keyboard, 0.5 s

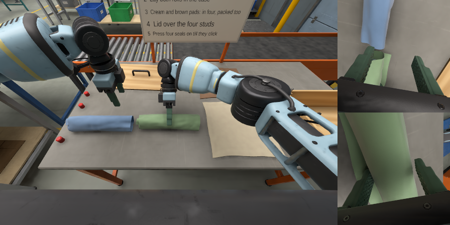R 3 440 295, 0 81 -59, -1 -59 -81, 65. L -191 333 329, 0 100 1, 0 -1 100, 61. Base. Head 0 53. Camera 477, 0 80 60, 100 0 0

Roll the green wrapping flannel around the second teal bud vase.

R> r8 s3 i3 z26
